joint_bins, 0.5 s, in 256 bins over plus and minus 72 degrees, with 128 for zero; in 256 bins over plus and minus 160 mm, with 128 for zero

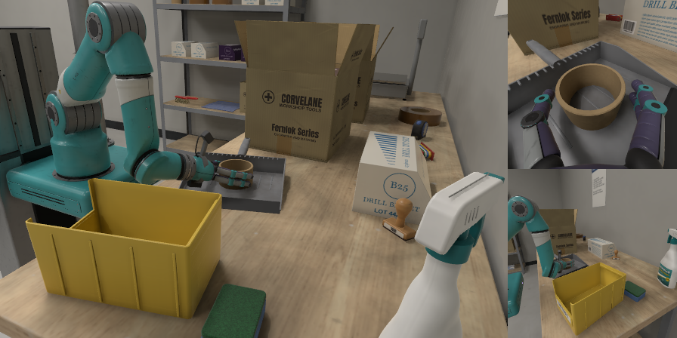R joints 15 43 133 78 85 -110, 434 118 37, 46 84 -30, 88 -48 0, 103, tips 0 -59 122, 10 58 123, -10 58 123. Torso joints 537. Camera 794 -597 384, -36 85 -39, 91 40 3

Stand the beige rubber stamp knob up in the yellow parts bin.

128 113 129 126 124 144 245 128 129 128 128 128 128 128 128 128 128
